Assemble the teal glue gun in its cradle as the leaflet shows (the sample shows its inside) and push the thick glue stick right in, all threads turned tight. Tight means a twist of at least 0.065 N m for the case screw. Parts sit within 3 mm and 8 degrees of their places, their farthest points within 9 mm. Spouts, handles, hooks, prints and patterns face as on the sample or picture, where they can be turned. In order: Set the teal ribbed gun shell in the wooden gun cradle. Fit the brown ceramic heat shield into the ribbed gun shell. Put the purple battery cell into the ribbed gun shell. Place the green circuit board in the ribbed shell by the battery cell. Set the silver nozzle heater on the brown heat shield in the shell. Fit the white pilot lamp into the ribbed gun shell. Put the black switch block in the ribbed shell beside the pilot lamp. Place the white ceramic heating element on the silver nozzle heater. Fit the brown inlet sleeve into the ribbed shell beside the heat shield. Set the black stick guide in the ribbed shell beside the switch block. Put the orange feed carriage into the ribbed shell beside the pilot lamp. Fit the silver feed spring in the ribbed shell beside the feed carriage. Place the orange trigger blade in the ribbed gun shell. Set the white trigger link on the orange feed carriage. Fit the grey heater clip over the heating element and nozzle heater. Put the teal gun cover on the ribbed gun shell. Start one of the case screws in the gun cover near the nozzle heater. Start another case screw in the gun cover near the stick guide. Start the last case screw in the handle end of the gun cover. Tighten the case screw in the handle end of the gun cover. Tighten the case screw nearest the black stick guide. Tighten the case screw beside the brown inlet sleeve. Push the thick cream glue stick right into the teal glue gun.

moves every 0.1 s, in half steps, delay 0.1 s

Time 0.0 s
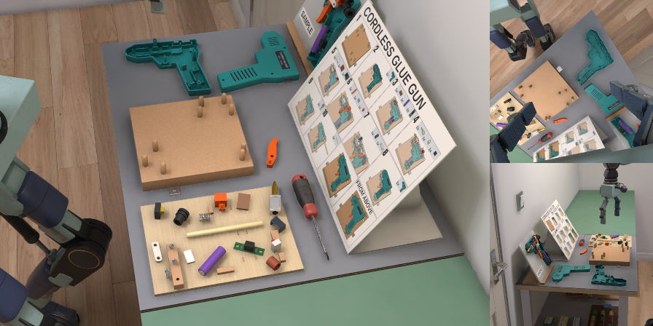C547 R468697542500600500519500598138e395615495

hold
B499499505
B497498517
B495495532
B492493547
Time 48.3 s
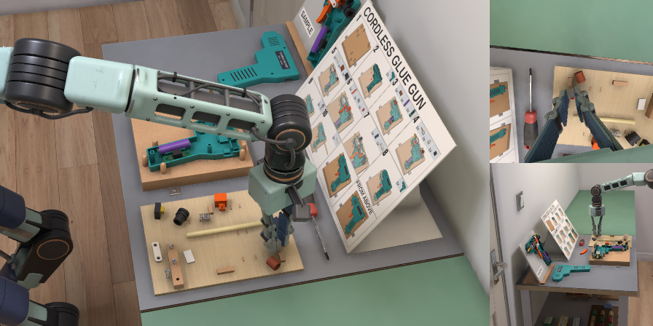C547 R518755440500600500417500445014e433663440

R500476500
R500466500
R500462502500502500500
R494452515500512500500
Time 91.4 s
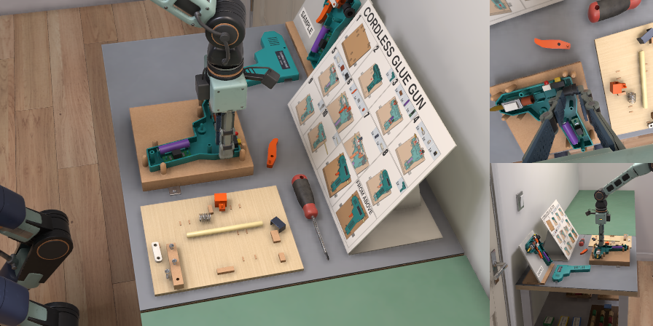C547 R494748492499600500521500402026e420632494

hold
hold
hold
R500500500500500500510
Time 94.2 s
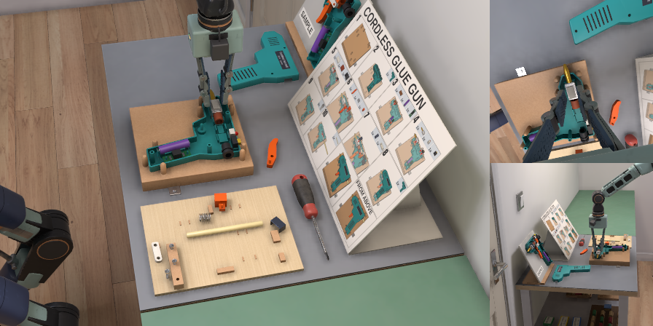C547 R490746522499600500598501522023e419632495

hold
R500500500
R500500500500500500490
hold
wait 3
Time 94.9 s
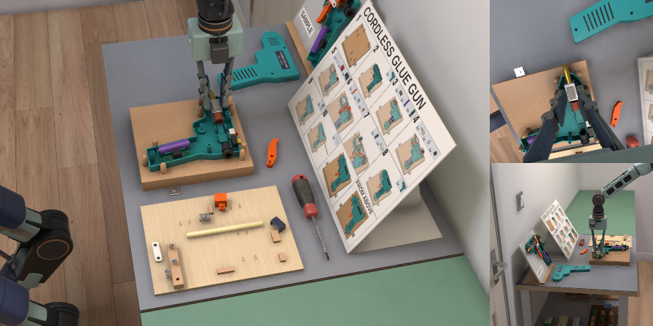C547 R490746522499600500598501522023e419632495

hold
hold
hold
R500502500500500500508
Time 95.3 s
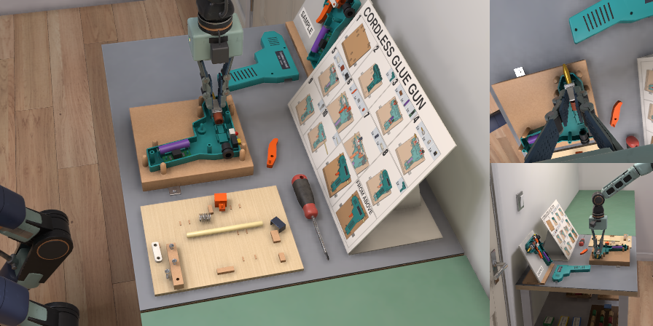C547 R490746522500600500598500522013e419632495

hold
hold
hold
hold
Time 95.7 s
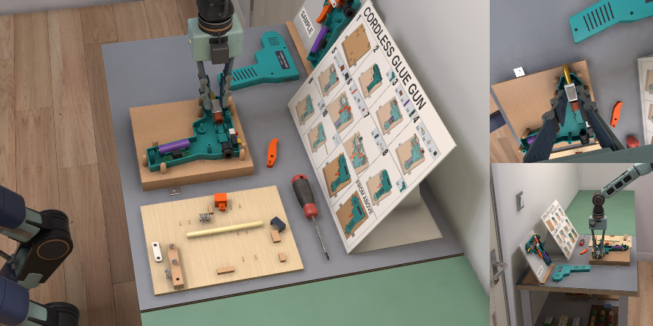C547 R490747522500600500598500522021e419632495

hold
R500480500
R500462498500494500500
R503468480500468500500
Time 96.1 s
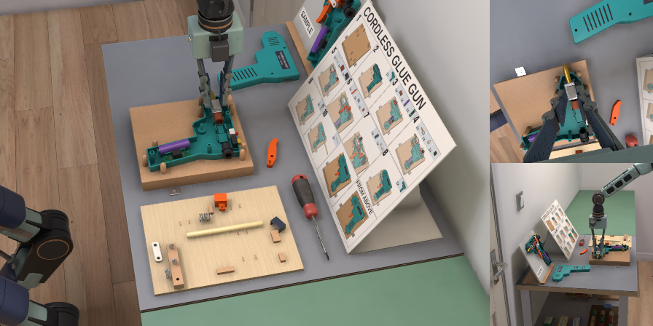C547 R490742522500600500597500524021e417631495

R503486460500440500511
R503494443500418502500
R503492437500404500500
R503492435500398500500e499496446
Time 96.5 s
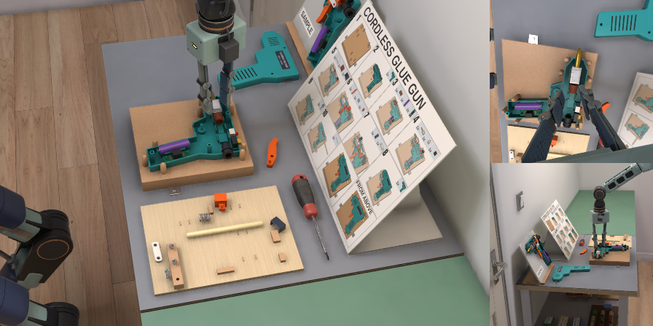C547 R491740511500600500568500573032e417629487

R504492433500398500500e499498444
R506494433500398500500
R505498435500398500500
R503500435500400502500
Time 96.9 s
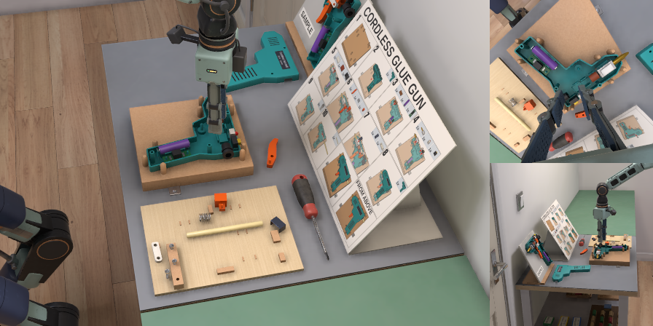C547 R491739496500600500498500600032e416629475

R503502435500398502500
R505506435500398500500
R505508435500398500500
R505510435500398500500e499516442
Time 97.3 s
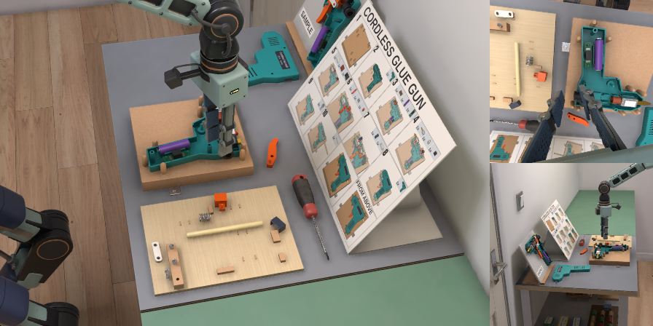C547 R492740482499600500429499571032e416631465

R505512437500400500500
R502522439500404500500
R503534445500416500500
R503540460500440500500
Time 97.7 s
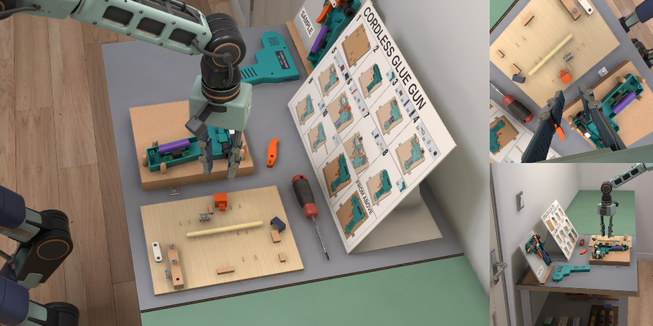C547 R493744469499600500400499507032e416635453

R501538478500468500500
R499522494
hold
hold
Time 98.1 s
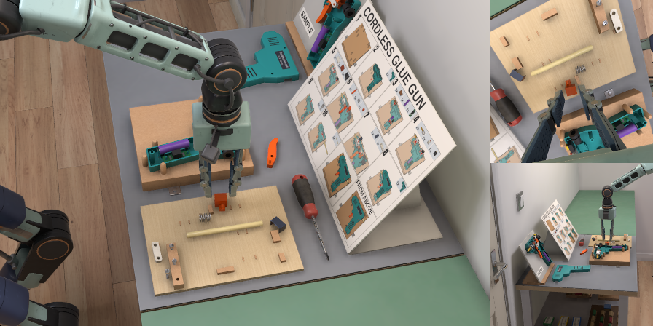C547 R493750466499600500400499493032e418638450

R502512500
R502526499500500498500
R500530498
R500524498
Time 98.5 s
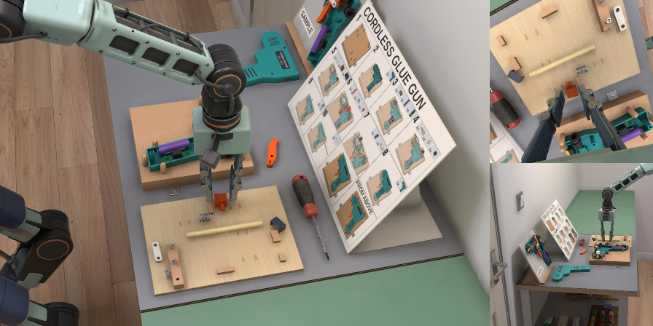C547 R494754466500600500400500493032e419640450

R500512500
R500504502498500500486
hold
hold
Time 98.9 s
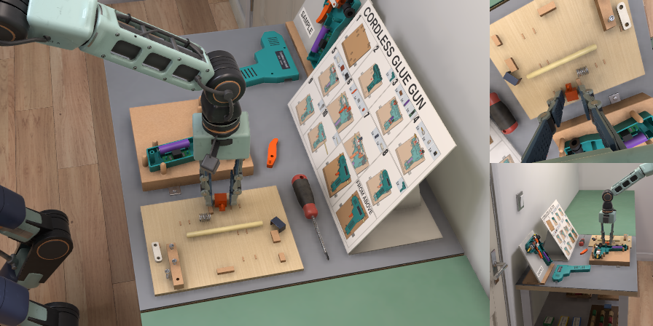C547 R493756466500600499400500493026e420640450

hold
hold
hold
R500500500502500500493
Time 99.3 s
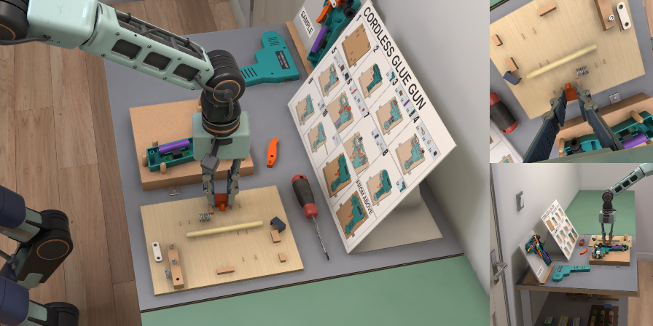C547 R493756466500600499400500493022e420640450

R500500500500500500504
hold
hold
hold
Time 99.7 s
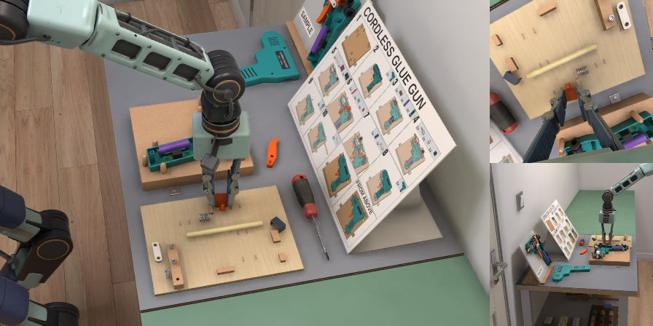C547 R493756466500600499400500493022e420640450

hold
R500488500
R500476500
R500466500
R500462502502502500500
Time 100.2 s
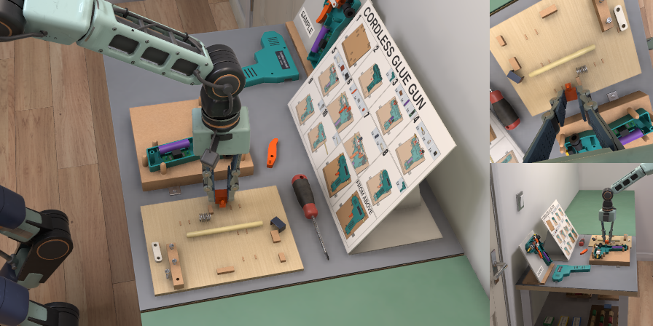C547 R494751466500600499400500493022e418638451

R500450516501518502500
R500440535500540502500e487476528
R501448564498570500500e493474548
R500466584500592500500
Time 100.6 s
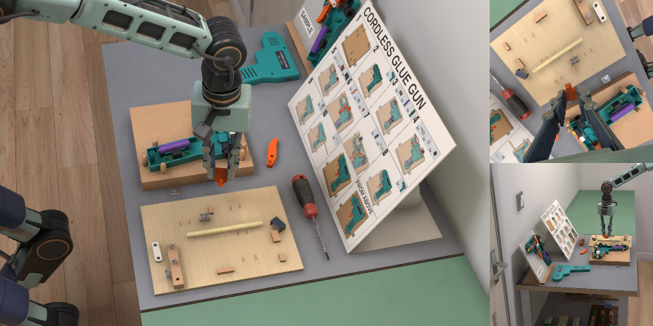C547 R494740474500600500403500524022e416633457

R499484590500600500500
R499498588500602500500
R498508584500600500500
R500514578500592500500
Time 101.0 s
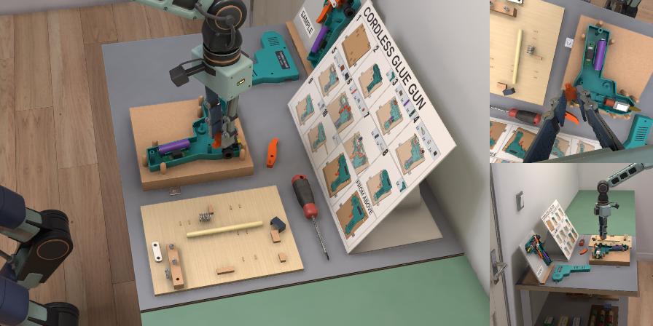C547 R493738493499600499446500584022e418631471

R500518562502568500500
R500518541502540500500
R501512521500518500500
hold
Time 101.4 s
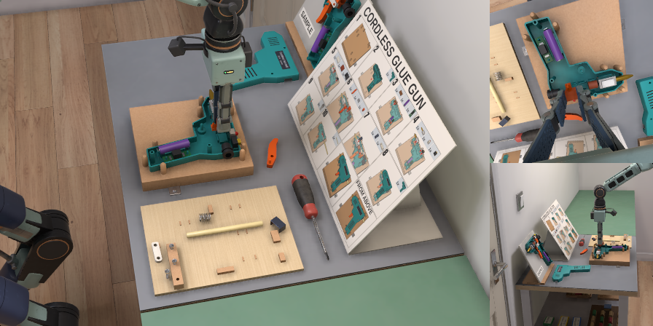C547 R493742503499600499478500598022e420632478

hold
hold
R500510500502502500500
R498522500
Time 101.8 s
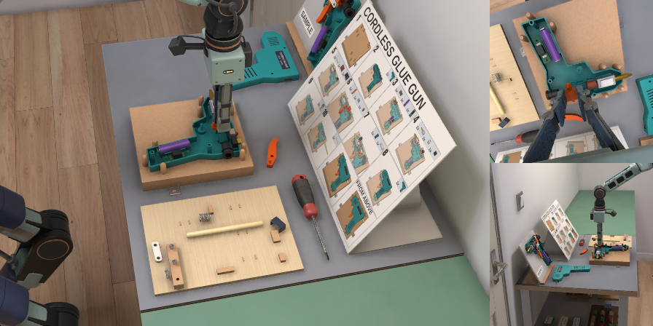C547 R493743503499600500479500598022e421632477

R499524498
R500518500
R500516500
R500516500
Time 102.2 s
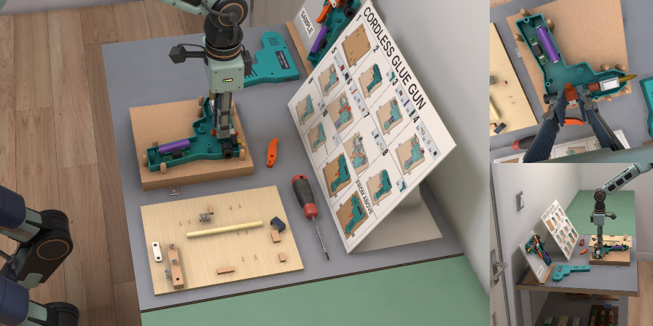C547 R493747503499600500479500598022e422634477

R500510500
hold
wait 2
R500500500500500500510
R500500500500500500504
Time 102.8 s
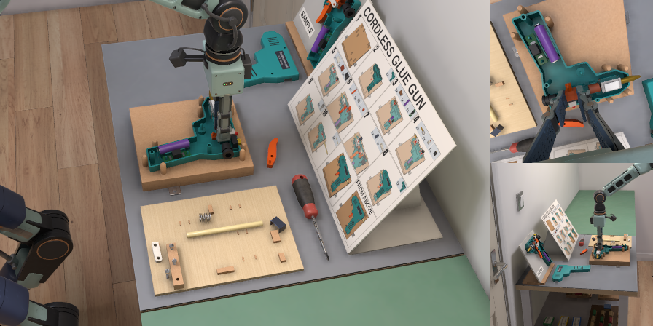C547 R493748503499600500479500598022e423634477

hold
hold
R500494500
R500484500
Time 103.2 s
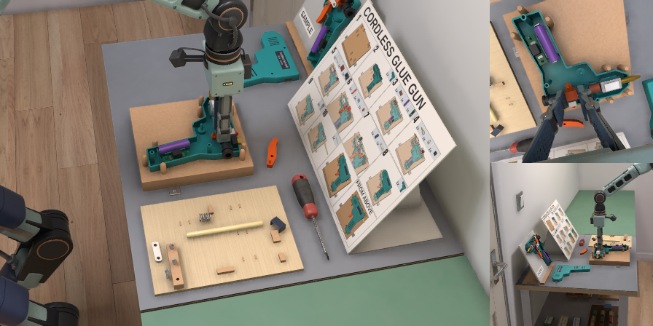C547 R493748503499600500479500598026e422634477

R500474500e489492493
R498468500e487492493
R496470481501500496500
R491480451502502492500
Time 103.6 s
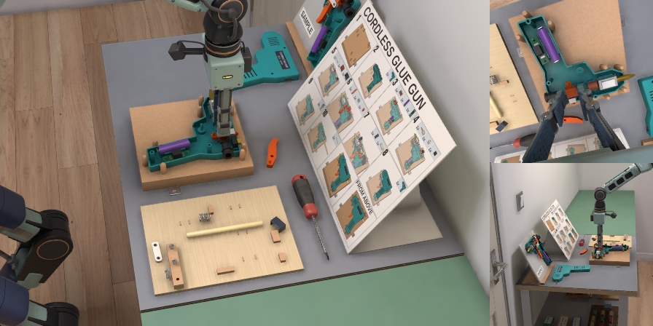C547 R493743503499600500479500598026e419631476

R485486416503506486500
R481488392502508482500
R477492379503508480500
R476502375503508480500
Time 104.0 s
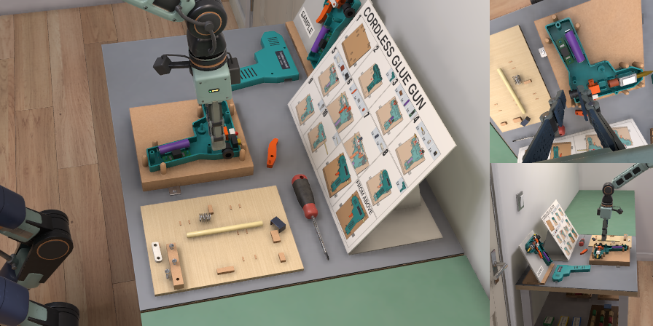C547 R490739483511599502484500599026e406624469

R478518384502506482500
R481534401502506484500
R487544427500506490500
R491544459499502494500
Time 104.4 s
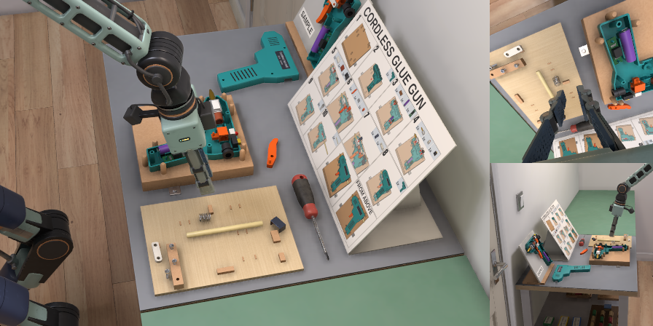C547 R485745460524597503489499599026e400623462

R498532483
R499516496
hold
hold
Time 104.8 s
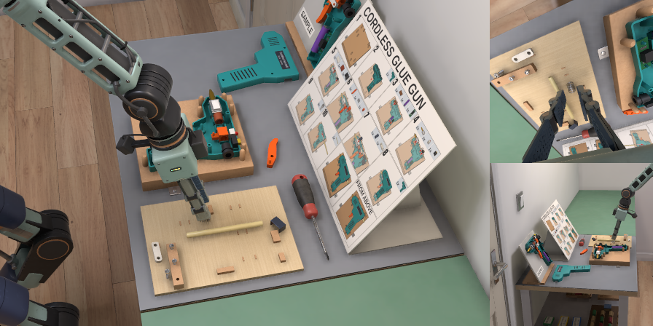C547 R484750456526597503489500599026e401624460

hold
R504512501
R506524499
R508528500
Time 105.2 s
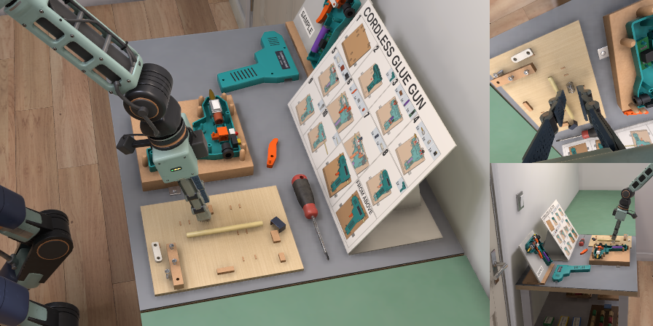C547 R485752456526597503489500599026e403625459

R506522501
R503512503
R500504500500500500485
hold
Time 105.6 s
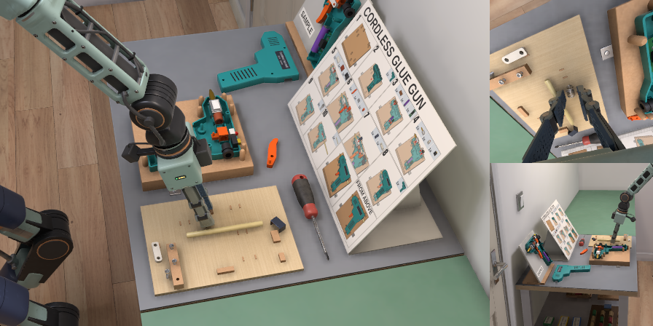C547 R486756456526597503489500599026e406626459

hold
hold
hold
R500500500500500500494
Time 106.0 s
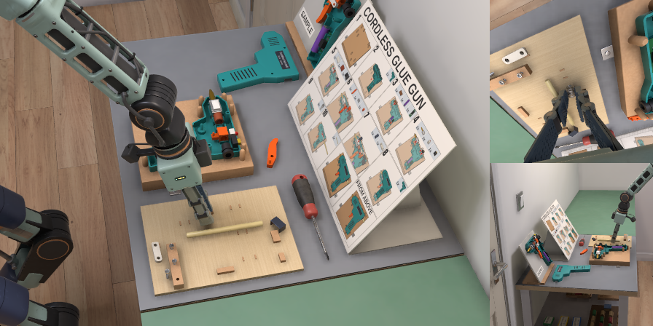C547 R486756456526597503489500599016e405626459

hold
hold
R500492500
R500482500
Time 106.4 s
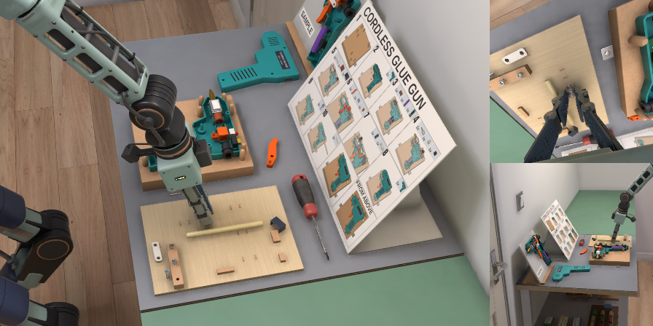C547 R486755456526597503489500599016e405626459

R500472500
R501468502500498500500
R503454515500486502500
R505442532500470502500e472488495
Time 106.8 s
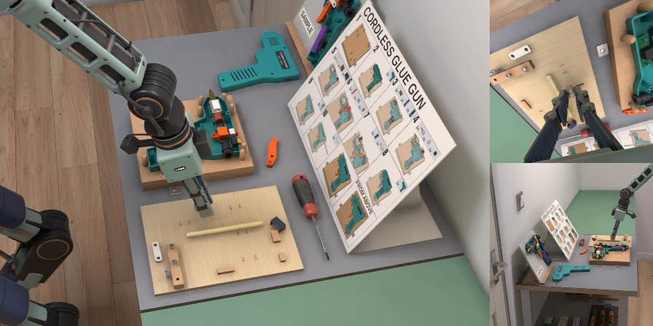C547 R486748458525597504484500599016e401624460

R510444562500444500500
R512456587502420500500
R514474604502406500500
R516488607502402500500
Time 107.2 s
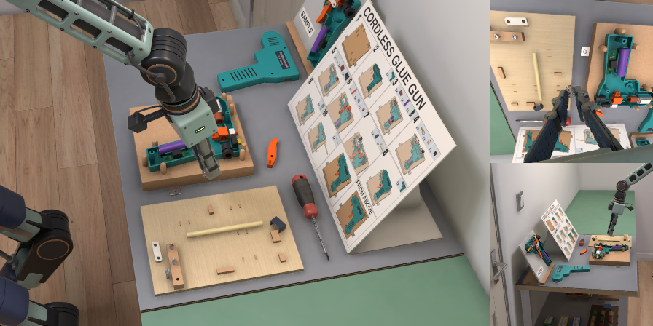C547 R488738475519597516435500576016e400624457

R516500607502402500500
R514506604502402499500
R512512597502406499500
R511516591502414499500
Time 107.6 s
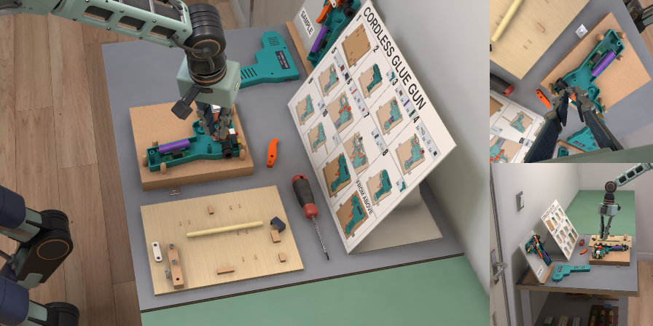C547 R491739498502597526401499512016e415634452

R508520568500438500500
R504520542500464498500
R501510521502484499500
hold
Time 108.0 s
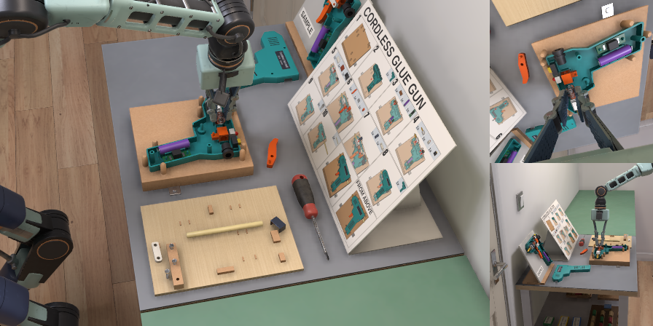C547 R493742508494596526402500479016e424642454

hold
hold
R500512500
R500520500498500500500
R500522500
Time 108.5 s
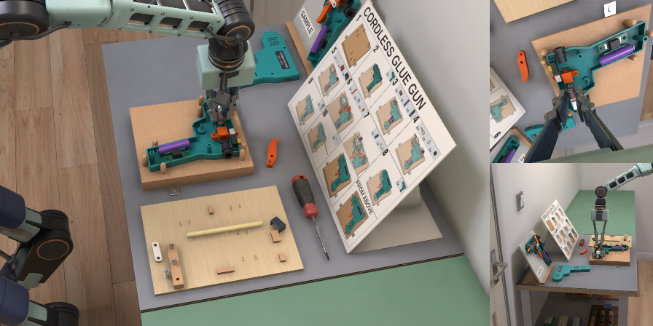C547 R493744508494596526402500479016e425642454

R500518500
R500516500
R500514500
hold
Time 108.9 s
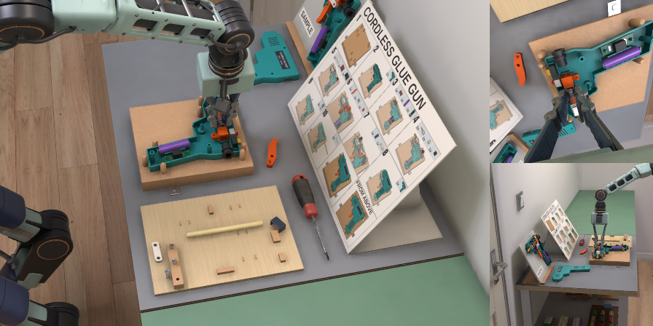C547 R493748508494597525402500479016e426644454

hold
hold
R500500500500500500510
R500500500500500500504
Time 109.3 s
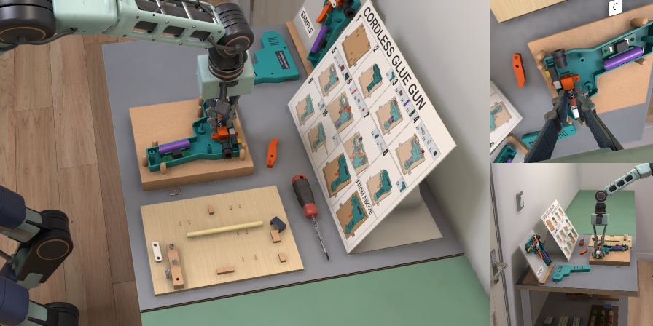C547 R493748508494597525402500479016e426644454

hold
hold
hold
hold
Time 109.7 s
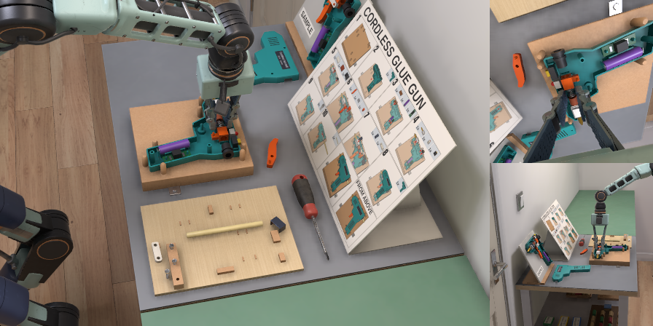C547 R493748508494597525402500479020e426644454

R502494500
R500486500
R500476500
R500470500
R515472495496504499500
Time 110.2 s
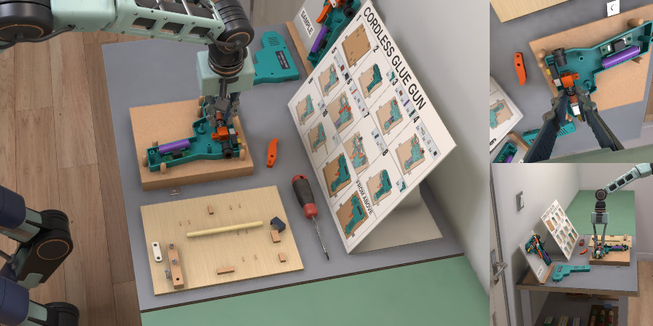C547 R493744508495597525402500479020e424642454

R543480486488512499500e516506520
R573490478478522499506
R595500471470530497500
R593520473470530497500
